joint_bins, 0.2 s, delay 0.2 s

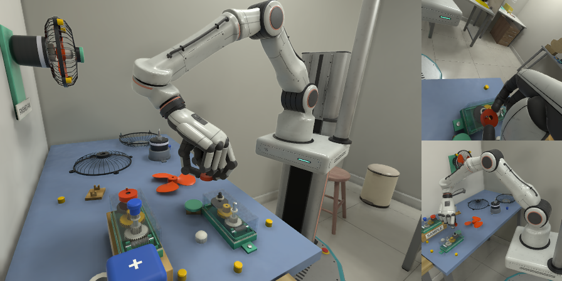R joints 10 41 81 -118 -102 74, 601 7 908, -1 3 -100, -47 88 3, 16, tips 24 40 154, 24 91 156, 10 64 89, -14 61 79, -31 60 72. Torso joints 516. Base. Camera 975 368 1176, -70 -66 -29, -69 72 4

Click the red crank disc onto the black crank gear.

123 132 128 125 127 121 2 128 128 128 128 128 128 128 128 128 128 128 128 128 128 128 128 128 128 128
